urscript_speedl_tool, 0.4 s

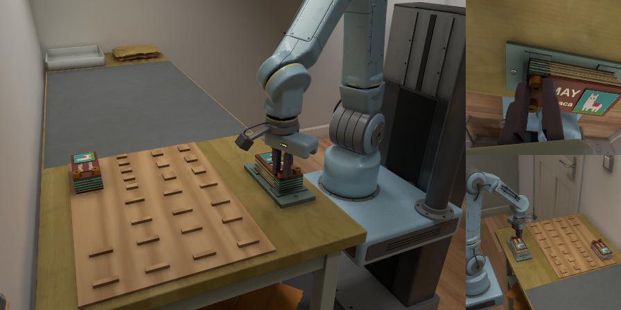R 94 401 728, 0 100 0, -72 0 69, 15. Camera 1247, 0 45 89, 100 1 0

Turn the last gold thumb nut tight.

speedl(in_tool([0.000, 0.002, 0.000, 0.00, 0.00, -0.21]), a=5)
rq_move(165)
